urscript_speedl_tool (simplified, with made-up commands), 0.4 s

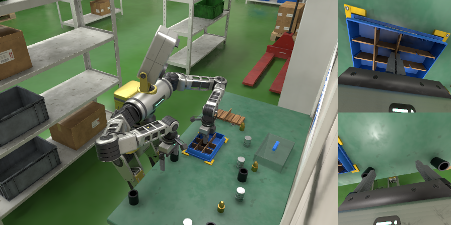R 10 917 941, 0 100 0, -51 0 -86, 110. L 215 1022 1201, 0 100 0, 51 0 86, 2. Base. Camera 1059, 1 57 82, 100 -1 0

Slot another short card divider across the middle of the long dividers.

right: speedl(in_tool([0.000, 0.000, 0.000, 0.00, 0.00, 0.00]), a=5)
right: rq_move(0)
left: speedl(in_tool([0.000, 0.000, 0.001, 0.00, 0.00, 0.00]), a=5)
left: rq_move(211)
set_base([0.000, 0.000, 0.000])
